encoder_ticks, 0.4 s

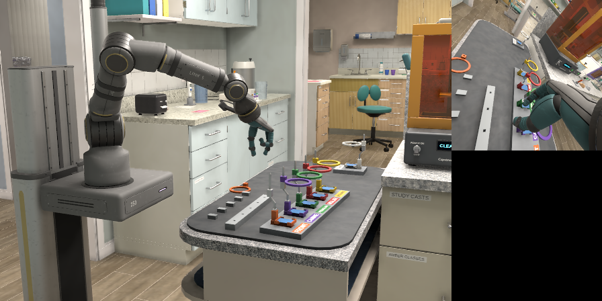R joints 47 34 74 106 -17 36 -23, 469 177 196, -10 1 -100, 62 79 -5, 15, tips 13 20 105, 13 59 105, 5 37 62. Torso joints 547. Base. Camera 961 -1158 481, -40 89 -19, 91 41 -1
2581,2434,2890,3258,1855,2460,1787,15,13,20,105,13,59,105,5,37,62,547,0,0,2048

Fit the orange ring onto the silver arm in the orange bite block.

2175,2351,2615,3257,1764,2448,2209,15,13,20,105,13,58,105,5,37,63,547,0,0,2048
